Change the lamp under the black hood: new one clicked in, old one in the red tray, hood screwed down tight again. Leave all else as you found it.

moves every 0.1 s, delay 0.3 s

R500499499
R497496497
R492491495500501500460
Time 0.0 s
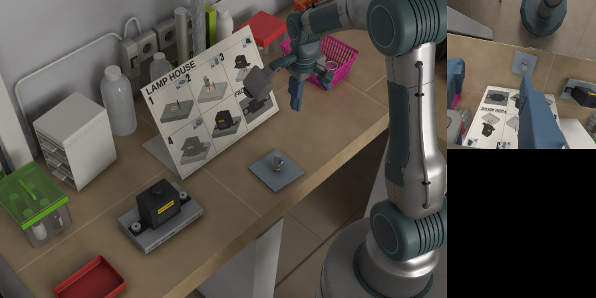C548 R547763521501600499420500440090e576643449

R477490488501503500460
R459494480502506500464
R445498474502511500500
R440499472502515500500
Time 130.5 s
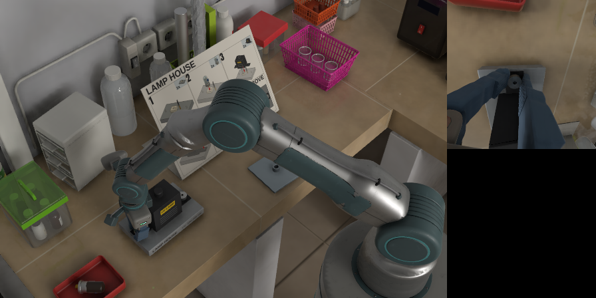C548 R440823468493599514453484587023e506688439

R504501498500500499500
R503499499500496499500
R502498500500492500500
R502498500500494500500
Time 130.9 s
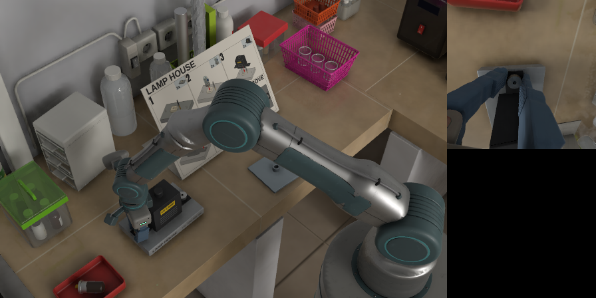C548 R440823468492599514454484587027e506688439

hold
hold
hold
hold
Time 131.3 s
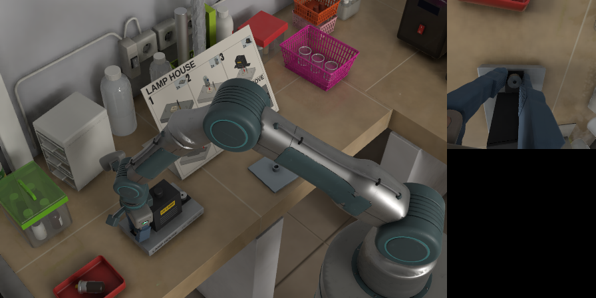C548 R441823468492599514448484584027e506688439

R501498499500491500500
R500498498500483500500
R500499498500481500500
R501499497500483501500
R501499498500489501500
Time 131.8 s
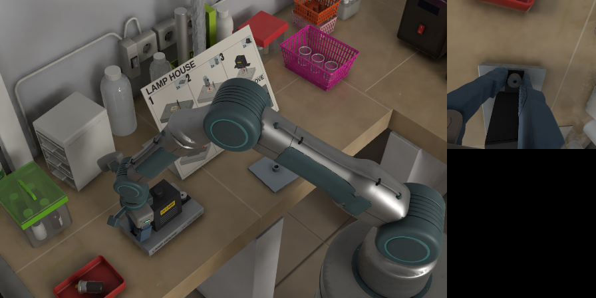C548 R440823468491599513440484579027e506688439

hold
hold
R502499499500500500483
hold
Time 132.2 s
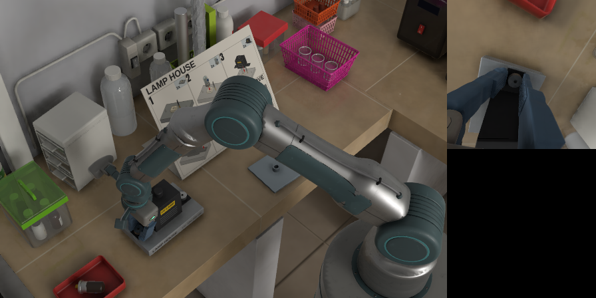C548 R440823467488599511426484565027e507687440

hold
hold
R502499499500501500500
R502500499499507500500
R503501499499513500500
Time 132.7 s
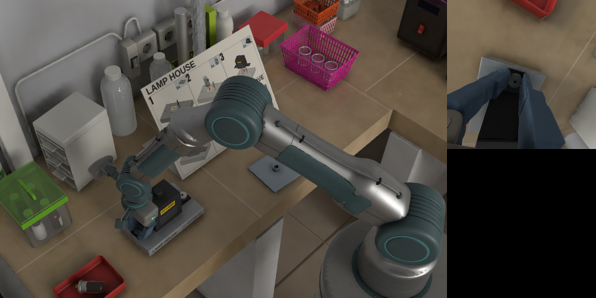C548 R440823467488599511426484565022e507687440

R503501500500517500500
R504501500500518499500
R505501500500519500500
R505501500500518500500
